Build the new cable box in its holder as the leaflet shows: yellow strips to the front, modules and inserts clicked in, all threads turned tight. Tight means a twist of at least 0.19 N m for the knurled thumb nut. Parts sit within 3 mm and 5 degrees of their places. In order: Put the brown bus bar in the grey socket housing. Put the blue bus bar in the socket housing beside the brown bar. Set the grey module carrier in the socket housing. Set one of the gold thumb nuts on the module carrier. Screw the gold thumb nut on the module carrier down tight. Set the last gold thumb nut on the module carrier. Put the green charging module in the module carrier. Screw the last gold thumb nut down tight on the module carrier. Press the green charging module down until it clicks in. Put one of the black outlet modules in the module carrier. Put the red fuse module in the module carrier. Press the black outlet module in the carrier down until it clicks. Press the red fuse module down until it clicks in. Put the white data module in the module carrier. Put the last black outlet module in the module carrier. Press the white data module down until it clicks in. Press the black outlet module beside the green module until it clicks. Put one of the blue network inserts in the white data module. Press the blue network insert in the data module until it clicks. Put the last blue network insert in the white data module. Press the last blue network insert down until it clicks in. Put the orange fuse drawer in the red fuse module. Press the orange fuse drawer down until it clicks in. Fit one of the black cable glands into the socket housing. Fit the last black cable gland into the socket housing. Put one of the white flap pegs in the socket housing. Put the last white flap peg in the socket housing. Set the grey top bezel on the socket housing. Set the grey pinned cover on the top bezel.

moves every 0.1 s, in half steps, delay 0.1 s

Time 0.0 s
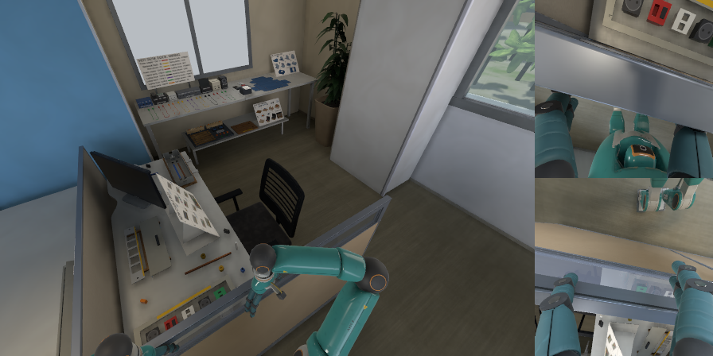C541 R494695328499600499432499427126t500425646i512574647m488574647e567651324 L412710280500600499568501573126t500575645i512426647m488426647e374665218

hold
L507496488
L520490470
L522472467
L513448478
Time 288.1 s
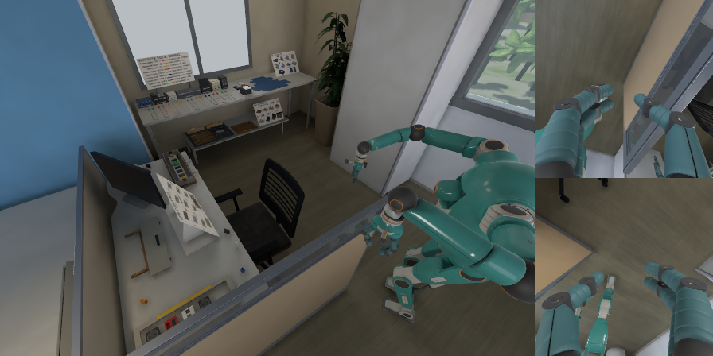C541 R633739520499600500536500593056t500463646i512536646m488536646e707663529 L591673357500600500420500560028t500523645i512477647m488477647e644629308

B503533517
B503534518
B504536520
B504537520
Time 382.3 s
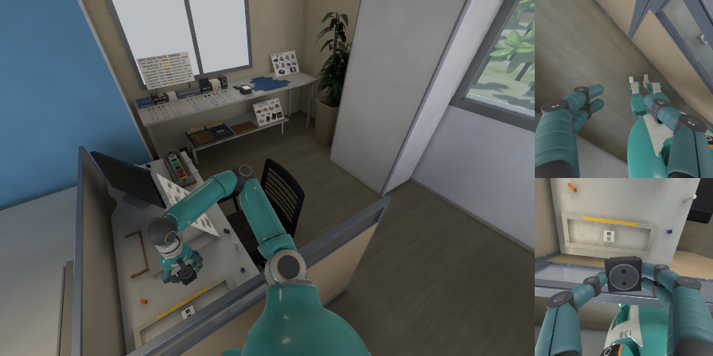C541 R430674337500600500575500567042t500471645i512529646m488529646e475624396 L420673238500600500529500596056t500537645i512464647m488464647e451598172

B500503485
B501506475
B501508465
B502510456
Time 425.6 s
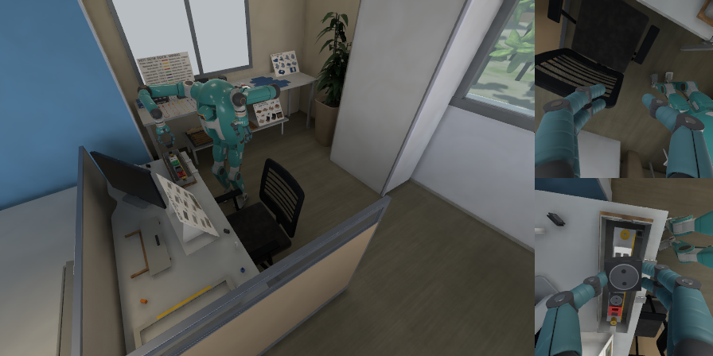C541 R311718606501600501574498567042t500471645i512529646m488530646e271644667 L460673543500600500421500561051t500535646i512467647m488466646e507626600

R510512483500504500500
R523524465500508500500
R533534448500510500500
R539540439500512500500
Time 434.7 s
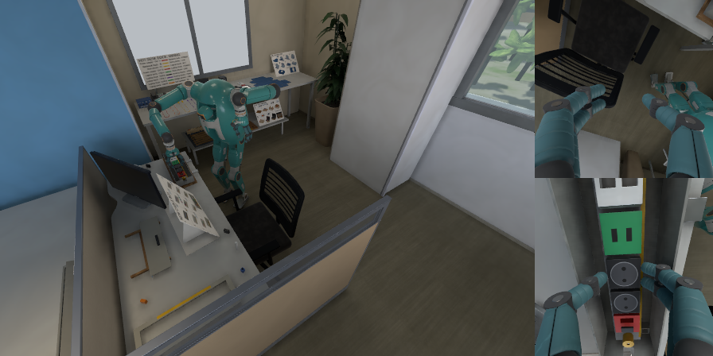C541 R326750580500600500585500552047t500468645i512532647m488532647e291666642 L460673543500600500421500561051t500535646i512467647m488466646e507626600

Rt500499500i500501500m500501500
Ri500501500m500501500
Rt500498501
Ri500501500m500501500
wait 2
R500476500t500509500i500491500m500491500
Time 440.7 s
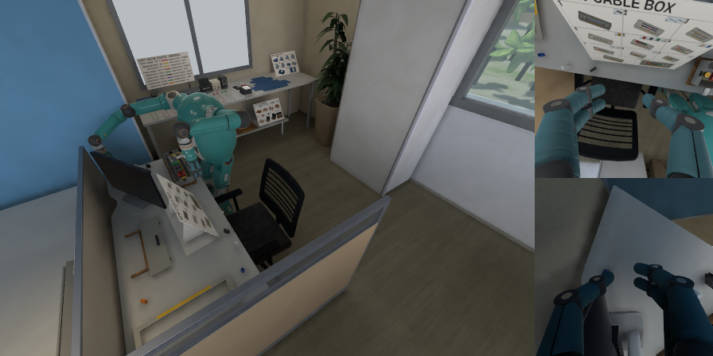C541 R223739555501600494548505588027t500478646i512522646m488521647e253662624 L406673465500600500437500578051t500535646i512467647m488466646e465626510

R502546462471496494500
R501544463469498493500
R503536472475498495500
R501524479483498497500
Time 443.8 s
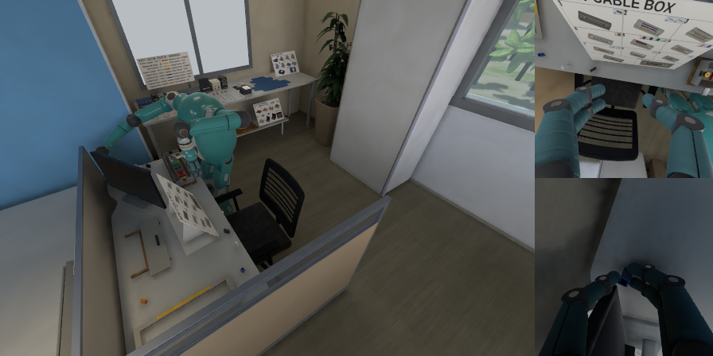C541 R224758541508594466546527585010t500486646i512512647m488514647e257679621 L406673465500600500437500578051t500535646i512467647m488466646e465626510

Ri500495500
Ri500495500m500499499
Rt500504498i500499499m500496498
Rt500508497i500498498m500493498
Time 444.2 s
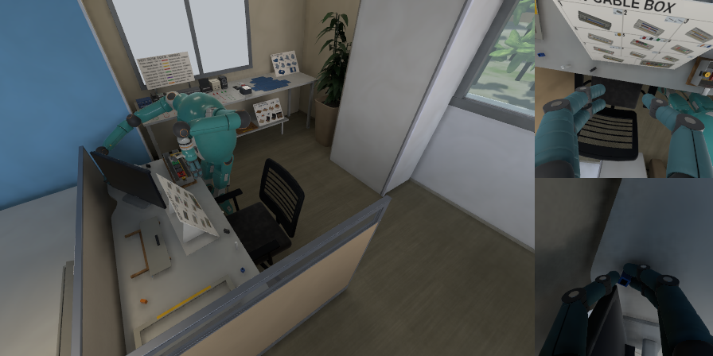C541 R224758541508594466546528585008t500486646i512507647m488514647e257679621 L406673465500600500437500578051t500535646i512467647m488466646e465626510

Rt500510496i500496497m500491497
hold
Rt500507497m500490496
hold
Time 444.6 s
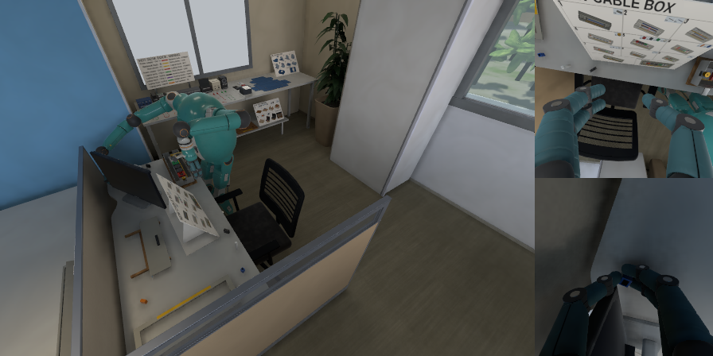C541 R224758541508594466546528585004t500489645i512505645m488514647e257679621 L406673465500600500437500578051t500535646i512467647m488466646e465626510

Rt500504499i500499500m500492497
hold
hold
R498494503t500505498
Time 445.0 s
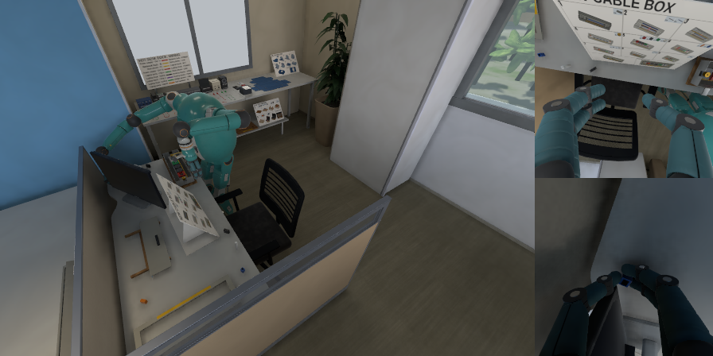C541 R224758541508594466546528585004t500488645i512505645m488514647e257679621 L406673465500600500437500578051t500535646i512467647m488466646e465626510

R497488510
R495484516502500501500
R496482519503500502500
R495480520507500504500
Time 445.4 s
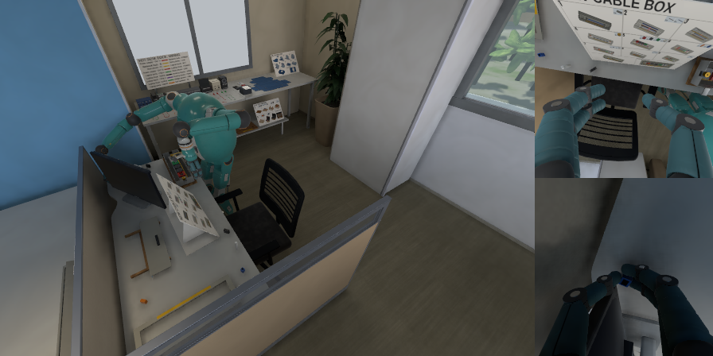C541 R223756543507594466546527585004t500488645i512505645m488514647e256677623 L406673465500600500437500578051t500535646i512467647m488466646e465626510

R497480521509500505500
R497486512507500504500m500491497
Rt500506498
Ri500498499
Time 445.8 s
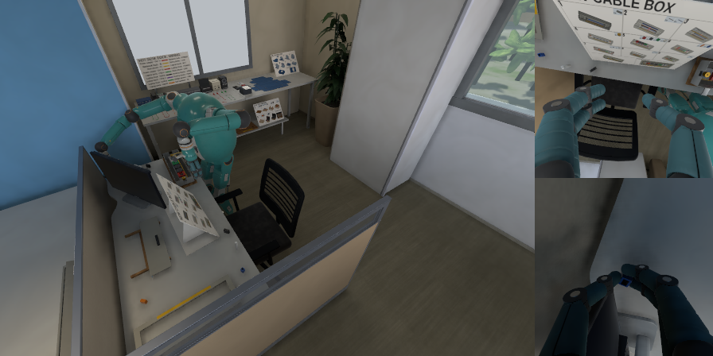C541 R222752547504596471545524586004t500488645i512505645m488514647e253673626 L406673465500600500437500578051t500535646i512467647m488466646e465626510

hold
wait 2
Rm500490496
hold
hold
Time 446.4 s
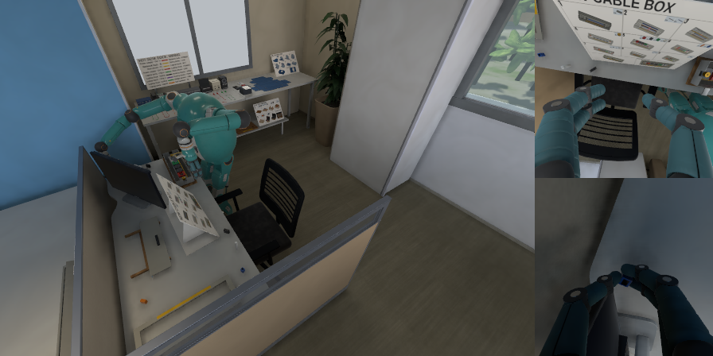C541 R223752547504596471545524586004t500488645i512504645m488514647e254673626 L406673465500600500437500578051t500535646i512467647m488466646e465626510

B496500501
B484501505
B468501510
B455502514
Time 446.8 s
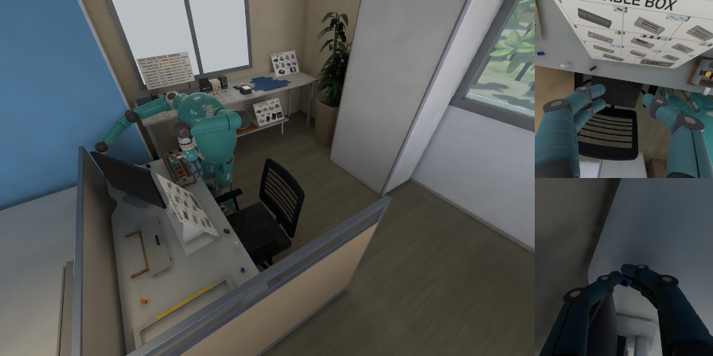C541 R224753547505596472544523587004t500488645i512504645m488514647e255673627 L408673466500600500437500578051t500535646i512467647m488466646e468626512

B451502515
B454502514
B465501511
B481501506
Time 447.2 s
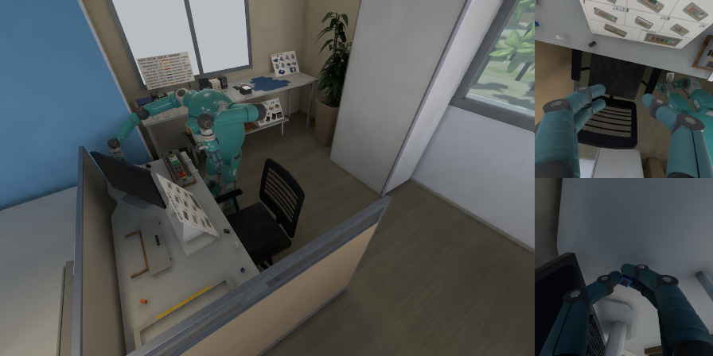C541 R243751556505596471540524588004t500488645i512504645m488514647e269673637 L430673484499600500434500575051t500535646i512467647m488466646e486626531

hold
hold
hold
hold
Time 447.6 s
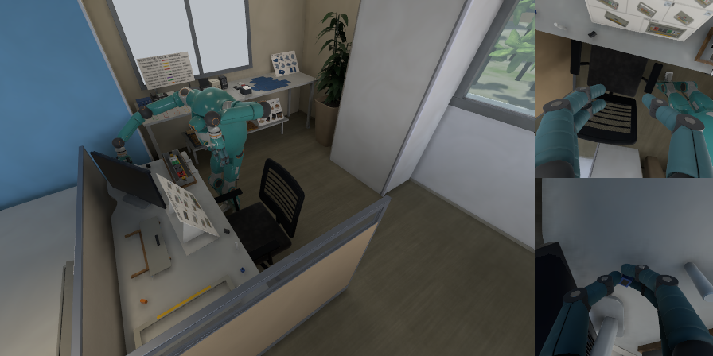C541 R246752558506596472539524589004t500488645i512504645m488514647e272673639 L434673487500600500433500574051t500535646i512467647m488466646e491626535

hold
hold
hold
hold
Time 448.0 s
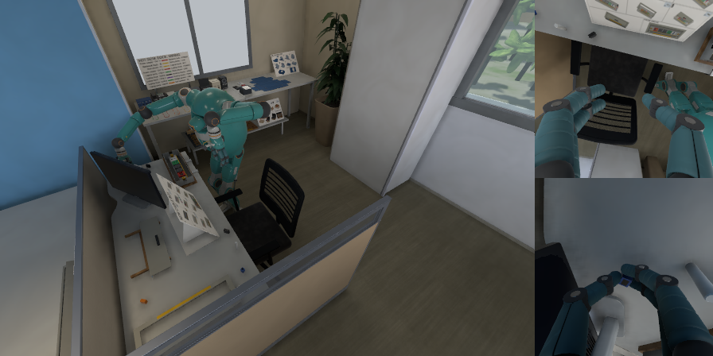C541 R246752558506596471539524589004t500488645i512504645m488514647e272673639 L434673487500600500433500574051t500535646i512467647m488466646e490626535

hold
hold
R517506494505500496500
R535512488511500490500
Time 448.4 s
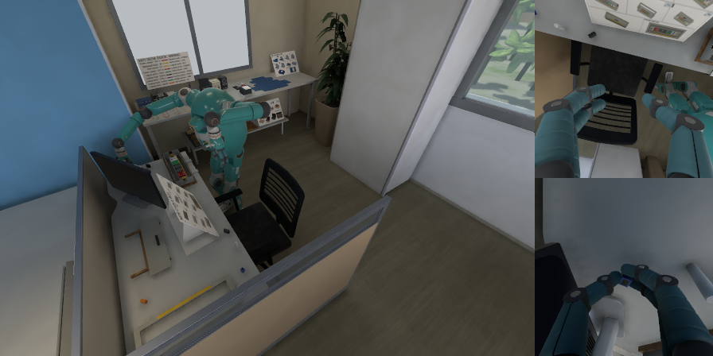C541 R246752558506596472539524589004t500488645i512504645m488514647e272673639 L434673487500600500433500574051t500535646i512467647m488466646e490626535

R541514485513500489500
R539512486512502491500
R524508491
R507504500504500498500
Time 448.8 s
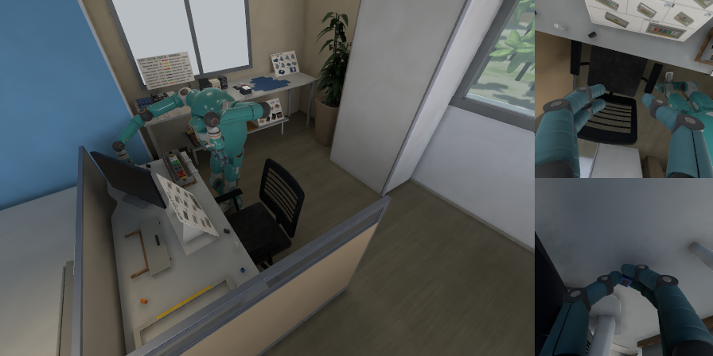C541 R255755555513597480541513590004t500488645i512504645m488514647e276675632 L434673487500600500433500574051t500535646i512467647m488466646e490626535

hold
R500500500
hold
hold
hold
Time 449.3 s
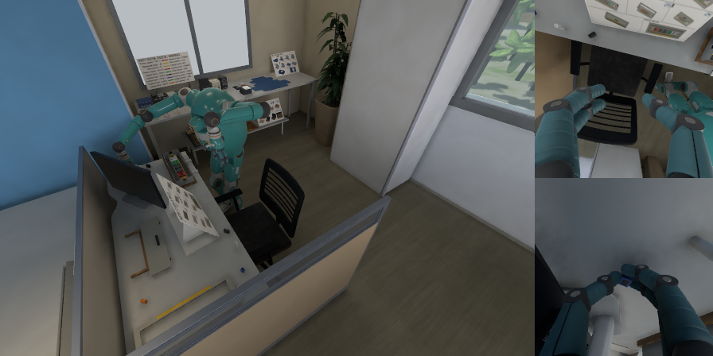C541 R256755555514597481541511590004t500488645i512504645m488514647e276675630 L434673487500600500433500574051t500535646i512467647m488466646e490626535

R503508499495500501500
R504514498492500502500
R502514501
R500508500
R498506499
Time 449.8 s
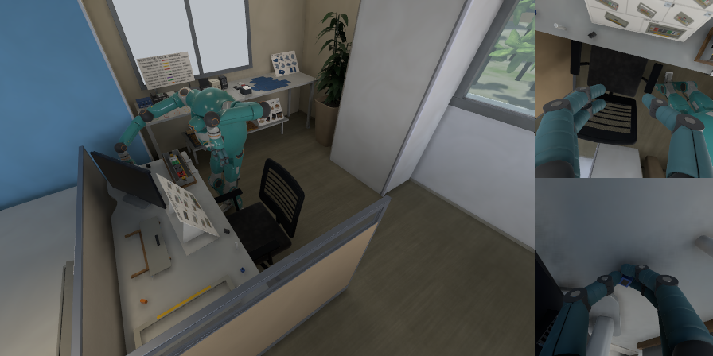C541 R256757554513597478541515590004t500488645i512504645m488514647e276676632 L434673487500600500433500574051t500535646i512467647m488466646e490626535

R500506500
hold
hold
R500502500t500507497m500489496
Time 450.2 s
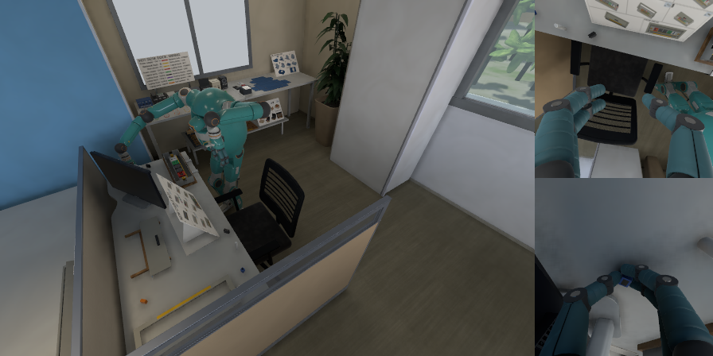C541 R256758554513597478541515590003t500488645i512504645m488513647e276677632 L434673487500600500433500574051t500535646i512467647m488466646e491626535

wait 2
Rt500503499m500495498
Rt500499500i500499500m500499500
Rt500498500i500502500m500501500
Rt500497500i500503500m500503500
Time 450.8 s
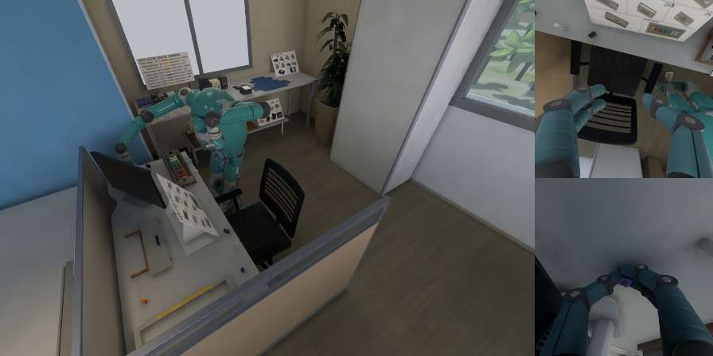C541 R256758554513597478541515590004t500488645i512504645m488514647e276677632 L434673487500600500433500574051t500535646i512467647m488466646e490626535

Rt500497500i500505500m500504500
Rt500493500i500511501m500507500
Rt500495500i500511501m500504499
Ri500509501m500501499
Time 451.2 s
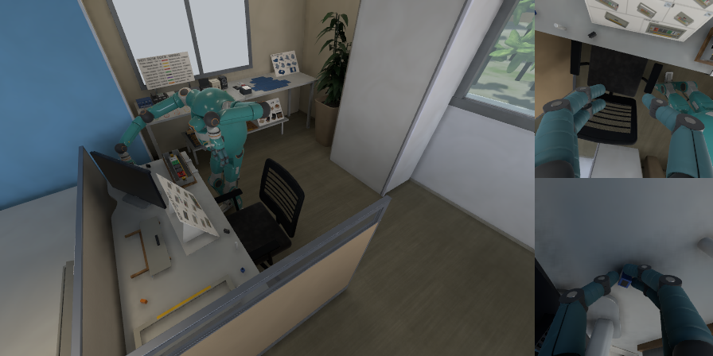C541 R256759554513597478541515590013t500483645i512509645m488518647e276677632 L434673487500600500433500574051t500535646i512467647m488466646e490626535

Ri500505501m500499500
Ri500503501
hold
hold
R500488500t500496500i500504500m500503500
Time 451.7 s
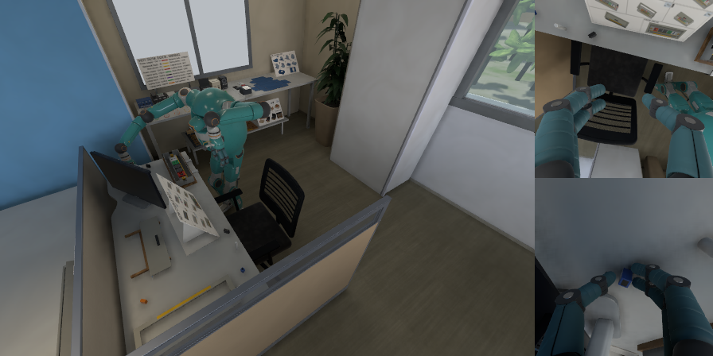C541 R256758554513597478541515590021t500480645i512518646m488519647e276677632 L434673487500600500433500574051t500535646i512467647m488466646e491626535

R500476500500496500500
R500470500503478507500m500503500
R501472498506460510500i500502500
R504474498509450512500
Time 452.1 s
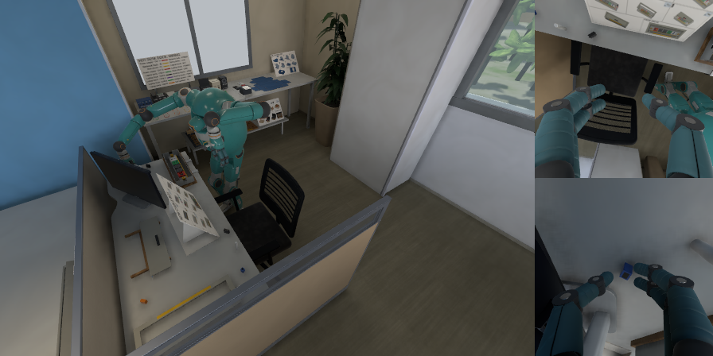C541 R256753554512597481530515594028t500476645i512522646m488522647e275674632 L434673487500600500433500574051t500535646i512467647m488466646e491626535

R504478498509444512500
R504480498509444512500
R504484498509446512500
R504488498510444515500
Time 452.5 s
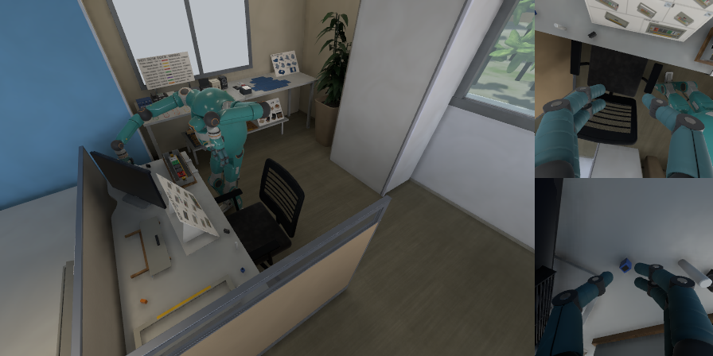C541 R257749554509599491488510599029t500476645i512523646m488522647e277671627 L434673487500600500433500574051t500535646i512467647m488466646e490626535

R504488498508446514500
R505490499507456511500
R503492499505468508500
R503498499502484504500
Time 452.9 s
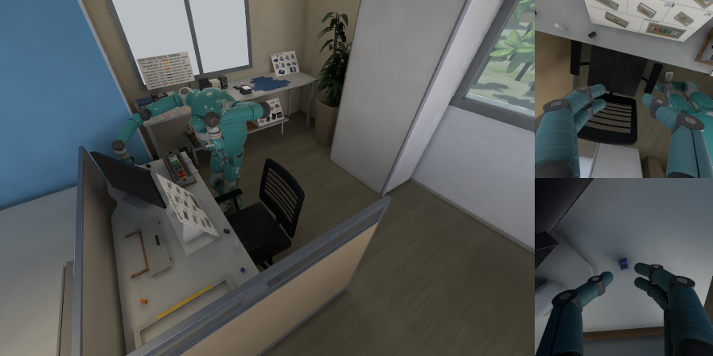C541 R258746554501600499453501588029t500476645i512523646m488522647e279668623 L434673487500600500433500574051t500535646i512467647m488466646e490626535

R500500500502496501500
hold
hold
hold
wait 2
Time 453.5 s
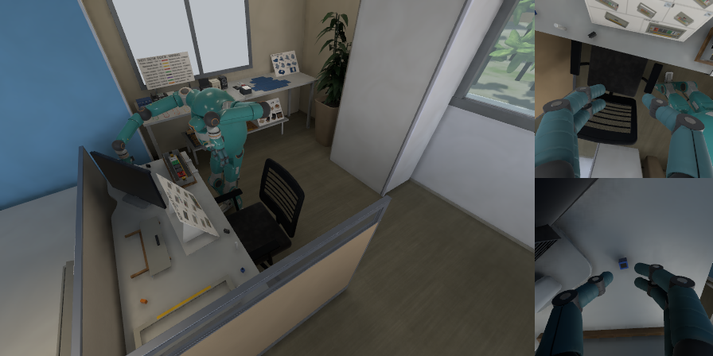C541 R258746554500600500449500586029t500476645i512523646m488522647e279668623 L434673487500600500433500574051t500535646i512467647m488466646e490626535

R503526499500506500500
R504552498498510499500
R504554498
R501536498499502502500
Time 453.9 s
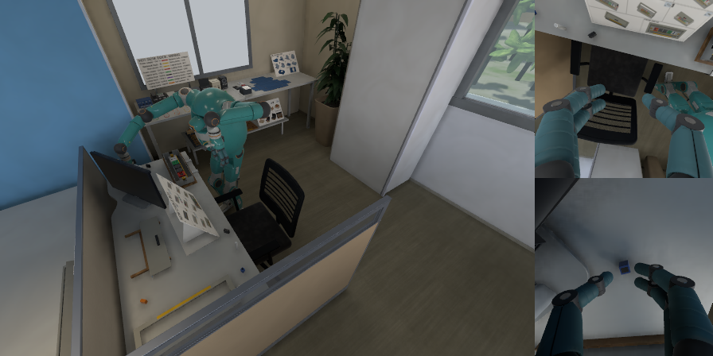C541 R258753554501600500453501588029t500476645i512523646m488522647e281671621 L434673487500600500433500574051t500535646i512467647m488466646e490626535

R502520501
hold
hold
hold
hold
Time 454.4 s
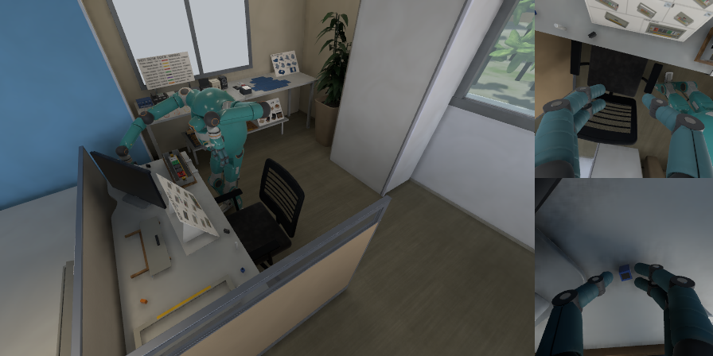C541 R258757554500600499453500588029t500476645i512523646m488522647e282674621 L434673487500600500433500574051t500535646i512467647m488466646e491626535

Rt500505500i500495500m500494500
hold
Rt500505500m500494500
Rt500505500i500495500m500494500
Rt500505500i500495500m500494500
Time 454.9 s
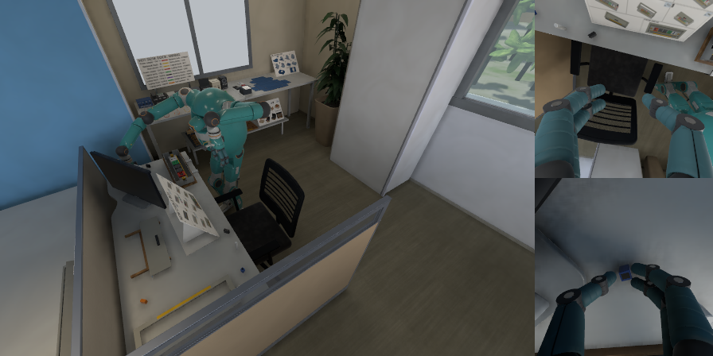C541 R258757554500600499453500588019t500481645i512518646m488516647e282674621 L434673487500600500433500574051t500535646i512467647m488466646e491626535

Rt500505500i500495500m500494500
Rt500505500i500495500m500494500
Rt500499500i500499500m500494500
Rt500499500i500500499m500494500
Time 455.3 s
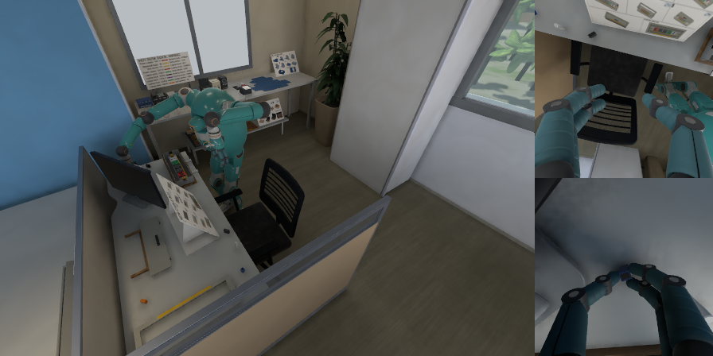C541 R258757554500600499453500588009t500486646i512514647m488510647e282674621 L434673487500600500433500574051t500535646i512467647m488466646e490626535

Rt500505498i500496498m500497498
Rt500512496i500492497m500494496
Rt500514495i500490497m500493496
Rt500511495
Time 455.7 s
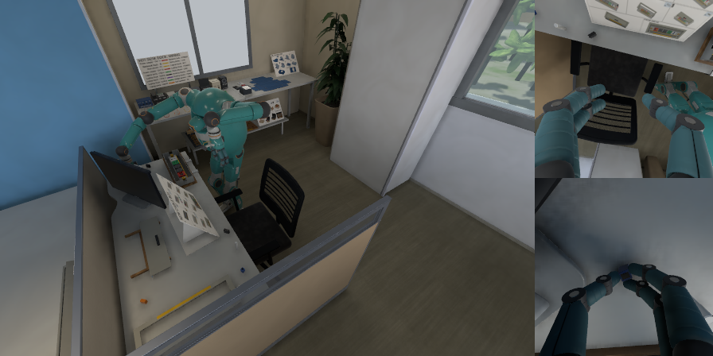C541 R258757554500600499453500588005t500488645i512514646m488505645e282674621 L434673487500600500433500574051t500535646i512467647m488466646e490626535

Rt500510496i500488496m500495498
Ri500487495
Rm500496498
hold
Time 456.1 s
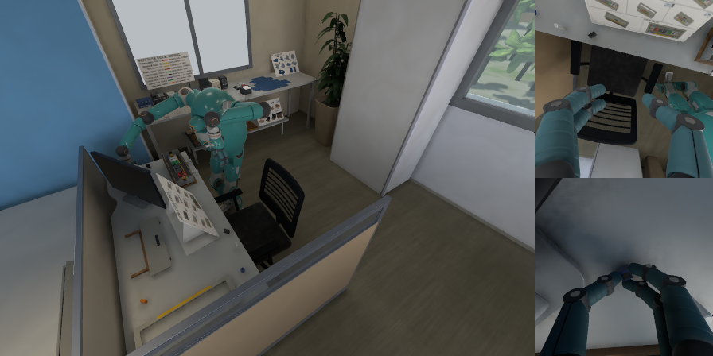C541 R258757554500600499453500588004t500488645i512514647m488505645e282674621 L434673487500600500433500574051t500535646i512467647m488466646e490626535

R500488500
R500464500
R500436500500502500500t500511495i500486494
R501416503
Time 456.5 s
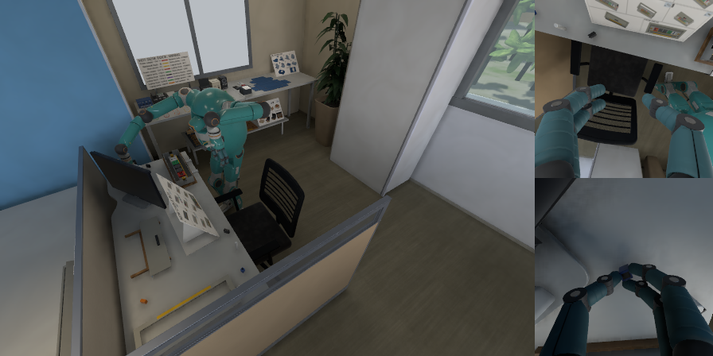C541 R258751554500600499453500588004t500488645i512514647m488505645e281672622 L434673487500600500433500574051t500535646i512467647m488466646e490626535

R518422517
R546446544500504500500i500486494
R565472562501506498500t500513494i500485494m500495498
R575488570501506498500t500514493i500484493m500494497
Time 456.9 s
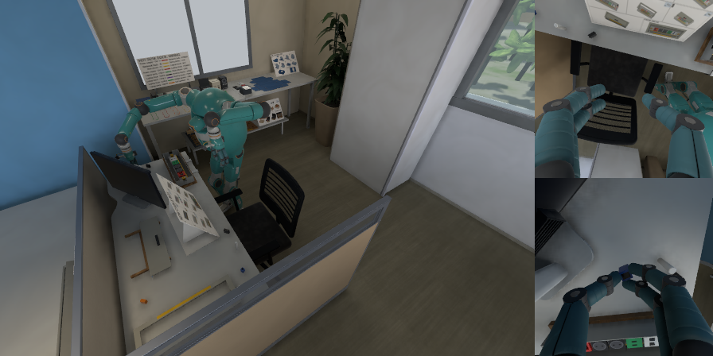C541 R265737560499600499455500589004t500488645i512514646m488505645e274661630 L434673487500600500433500574051t500535646i512467647m488466646e491626535

R578500572501506498500m500494498
R579502575499506497500i500483493
R581502576499506497500e485482552
R580500573501506498500
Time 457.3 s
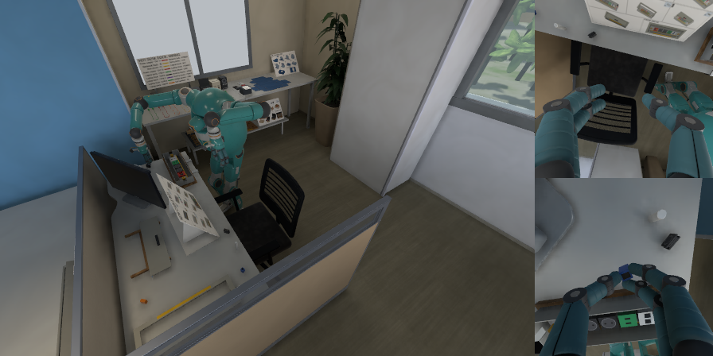C541 R283736576499600499459501591003t500489645i512514647m488504645e268657645 L434673487500600500433500574051t500535646i512467647m488466646e490626535

R581500571501506498500
R580500573501506498500
R577500574500506500500
R579500575500506500500
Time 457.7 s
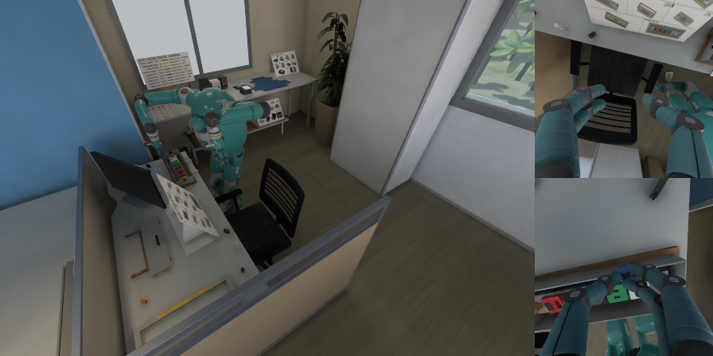C541 R300736592499600499463501593003t500489645i512514647m488504645e267655654 L434673487500600500433500574051t500535646i512467647m488466646e490626535

R570510562501504498500
R550526546501504498500e500516500
R530534527
R513530510
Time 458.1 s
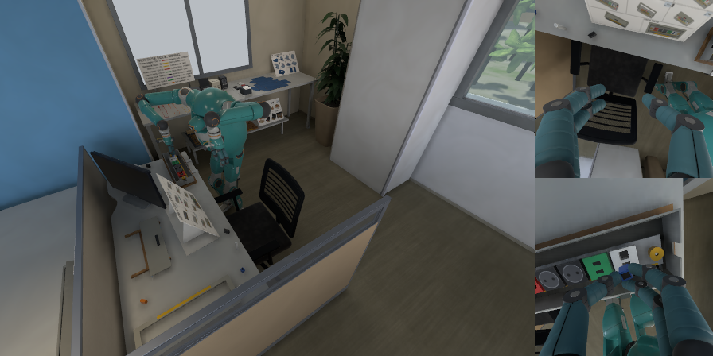C541 R314740605499600499467501594003t500489645i512514647m488504645e266657657 L434673487500600500433500574051t500535646i512467647m488466646e490626535

R503520502501500498500i500482492m500496498
hold
hold
hold
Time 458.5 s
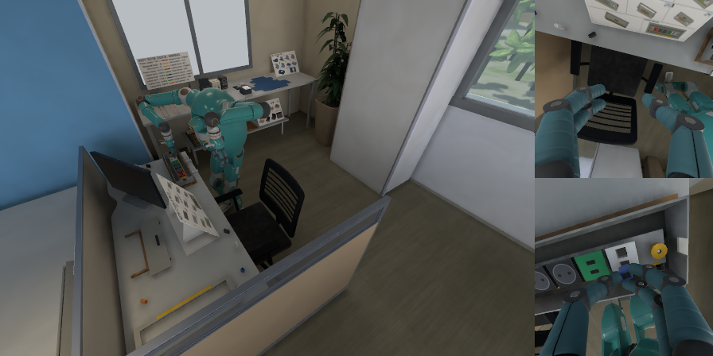C541 R315744605500600499467500594003t500489645i512514646m488505645e266660656 L434673487500600500433500574051t500535646i512467647m488466646e491626535

hold
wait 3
R499502497502508504500
R498506496506518506500
R499506495508520507500
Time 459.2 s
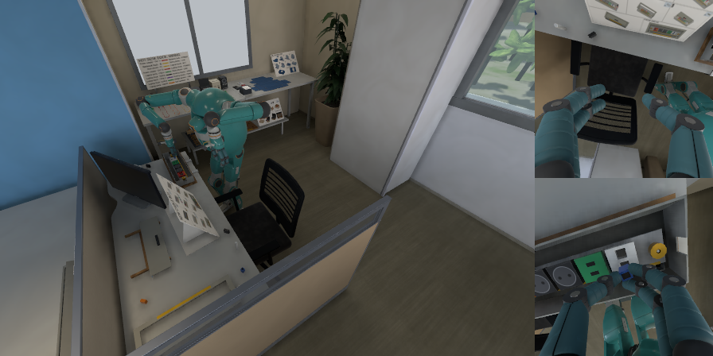C541 R315744605498600501471499596003t500489645i512514646m488505645e267660655 L434673487500600500433500574051t500535646i512467647m488466646e491626535

R499504497508518507500
R500502500504512505500
Ri500481491m500497499
R500500500
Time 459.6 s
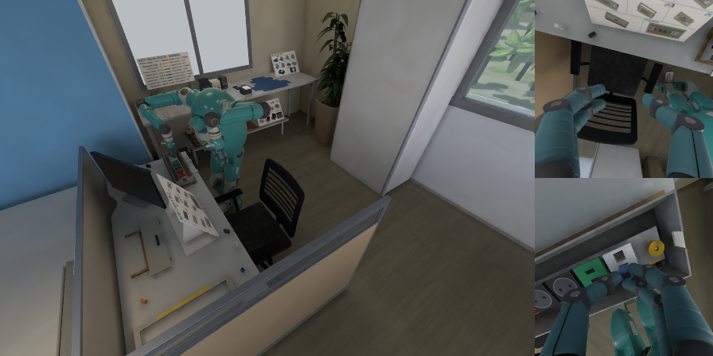C541 R314745604495600505482494598003t500489645i512514646m488505645e267662651 L434673487500600500433500574051t500535646i512467647m488466646e490626535

hold
hold
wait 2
R500500500499500497500
R500502500499502495500
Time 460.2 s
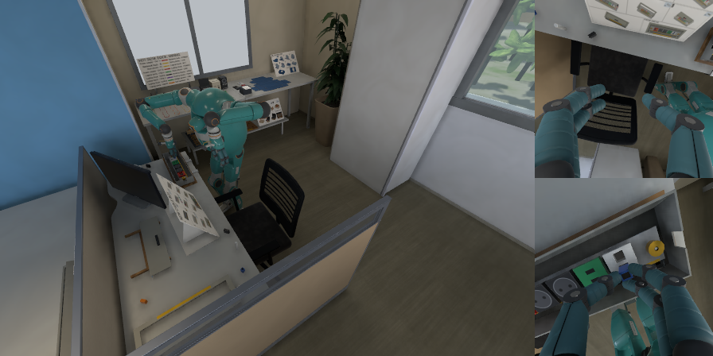C541 R314745604495600505482494598003t500489645i512514646m488505646e267662651 L434673487500600500433500574051t500535646i512467647m488466646e491626535

R500506500
R500508500
R502508501
R503508502
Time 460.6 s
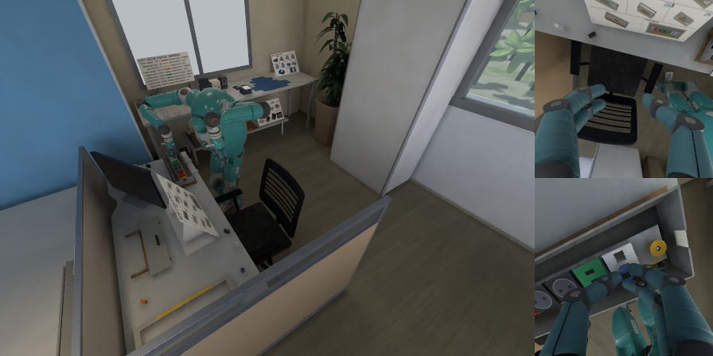C541 R314746604497600505483495598003t500489645i512514646m488505646e267663652 L434673487500600500433500574051t500535646i512467647m488466646e491626535

R502508501
R502508501
R500510500
R500510500
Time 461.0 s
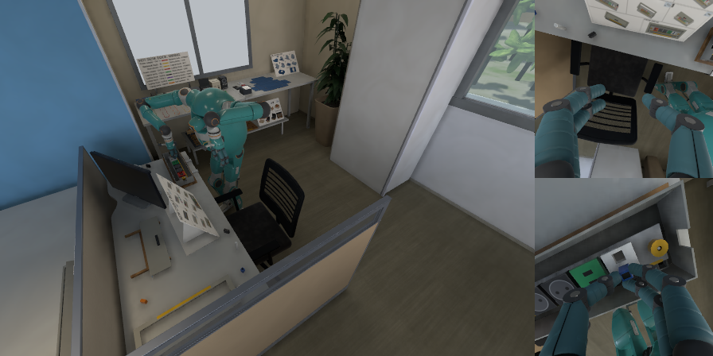C541 R315747605497600505483495598003t500489645i512514646m488505646e267664652 L434673487500600500433500574051t500535646i512467647m488466646e490626535

R500508500
hold
hold
Rt500513494i500480490m500498499
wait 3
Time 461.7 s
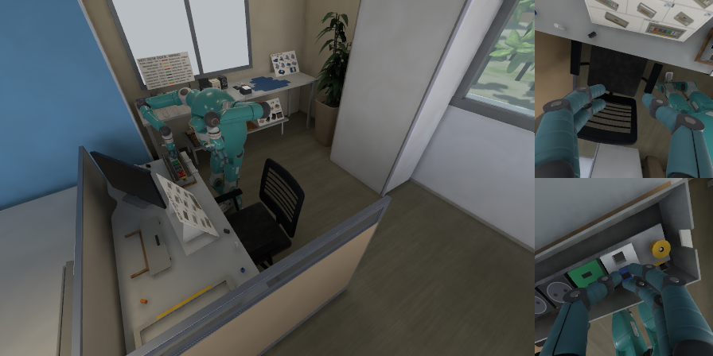C541 R314749604497600505483495598003t500489645i512514646m488505646e267665652 L434673487500600500433500574051t500535646i512467647m488466646e491626535

Rt500507497i500490496m500499500
Rt500499500i500499500m500499500
Rt500498500i500501500m500502500
Rt500497500i500502500m500503500
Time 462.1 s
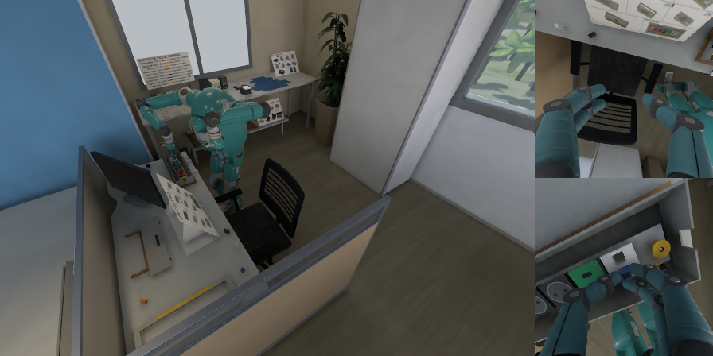C541 R314749604497600505483495598005t500488645i512515647m488505646e267665652 L434673487500600500433500574051t500535646i512467647m488466646e490626535

Rt500496500i500503500m500505500
Rt500492501i500507500m500514501
Rt500490501i500507500m500514501
Rt500489502i500504500m500510501
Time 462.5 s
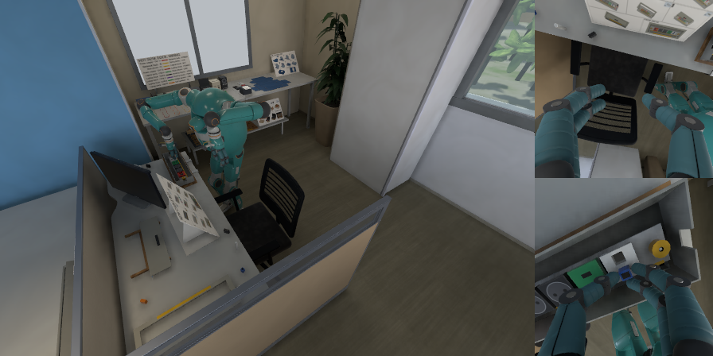C541 R314749605497600505483495598015t500484644i512520647m488514646e267665652 L434673487500600500433500574051t500535646i512467647m488466646e490626535

Rt500490501i500499500m500504500
Rt500491502
hold
Rt500497501
